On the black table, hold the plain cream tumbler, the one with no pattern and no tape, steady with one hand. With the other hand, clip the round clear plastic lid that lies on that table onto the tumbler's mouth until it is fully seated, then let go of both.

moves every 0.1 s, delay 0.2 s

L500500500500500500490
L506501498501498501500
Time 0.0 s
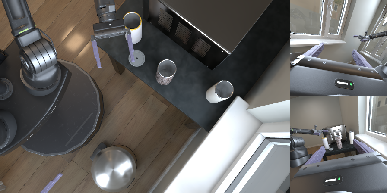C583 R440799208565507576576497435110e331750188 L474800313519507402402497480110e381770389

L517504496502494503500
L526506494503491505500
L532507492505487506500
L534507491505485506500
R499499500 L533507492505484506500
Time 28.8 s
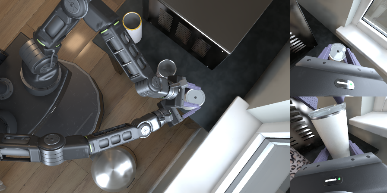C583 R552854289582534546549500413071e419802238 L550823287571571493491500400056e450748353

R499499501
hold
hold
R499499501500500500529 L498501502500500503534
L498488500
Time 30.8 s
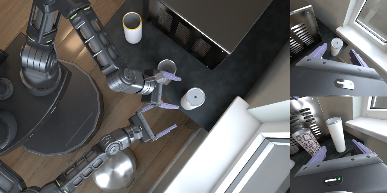C583 R524841273582535546549499413100e399809192 L529802288570571492490499401090e432741361

hold
hold
hold
hold
hold
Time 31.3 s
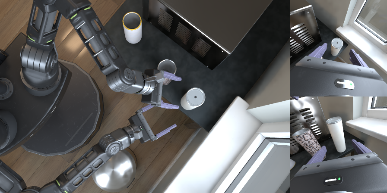C583 R524842273582535546549500413100e399809193 L529802288570571493490500401090e432741361

hold
hold
hold
hold
hold
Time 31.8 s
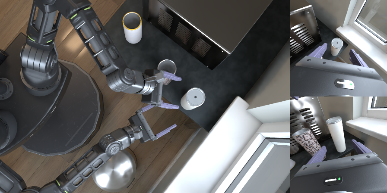C583 R524842273582535546549500413100e399809193 L529802288570571493490500401090e432741361

done
